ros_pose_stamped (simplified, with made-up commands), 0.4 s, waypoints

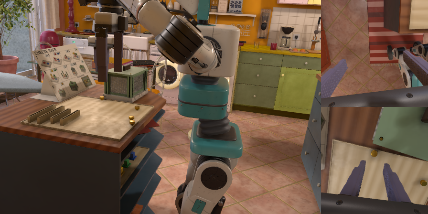R 576 -275 1034, 0 0 -100, -100 2 0, 41. L 310 370 1170, 0 0 -100, 0 -100 0, 128. Base. Camera 38 1182 1356, 14 -94 -32, -98 -16 5
right_pose: {position: {x: 0.5760, y: -0.2749, z: 1.0340}, orientation: {x: 0.698, y: -0.716, z: 0.001, w: 0.001}}
right_gripper: {position: 0.0405}
left_pose: {position: {x: 0.3103, y: 0.3696, z: 1.1703}, orientation: {x: -1.000, y: -0.001, z: 0.000, w: 0.000}}
left_gripper: {position: 0.1280}
base: {forward: 0.0000, left: 0.0000, turn_left: 0.000}

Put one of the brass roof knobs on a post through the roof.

right_pose: {position: {x: 0.5770, y: -0.2741, z: 0.8843}, orientation: {x: 0.678, y: -0.735, z: 0.001, w: -0.002}}
left_pose: {position: {x: 0.3103, y: 0.3695, z: 1.1703}, orientation: {x: -1.000, y: -0.001, z: 0.000, w: 0.000}}
